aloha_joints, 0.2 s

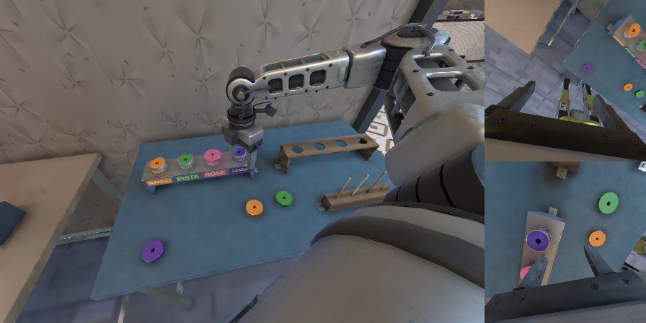R joints 102 59 -110 113 -89 78 -43, 404 -253 136, 1 0 -100, -99 -10 -1, 70. L joints 130 49 -101 112 122 -99 63, 357 188 352, 0 0 -100, 0 -100 0, 110. Torso joints 439. Base. Head -35 46. Camera 106 -47 494, 57 -40 -72, -57 -82 0
[2.275, 0.850, -1.762, 1.951, 2.126, -1.721, 1.100, 1.00, 1.772, 1.029, -1.915, 1.976, -1.545, 1.369, -0.745, 0.64, 0.439, 0.000, 0.000, 0.000, -0.612, 0.801]

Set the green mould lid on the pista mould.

[2.274, 0.850, -1.762, 1.953, 2.125, -1.720, 1.101, 1.00, 1.778, 1.243, -1.955, 2.167, -1.622, 1.375, -0.758, 0.70, 0.440, 0.000, 0.000, 0.000, -0.612, 0.800]
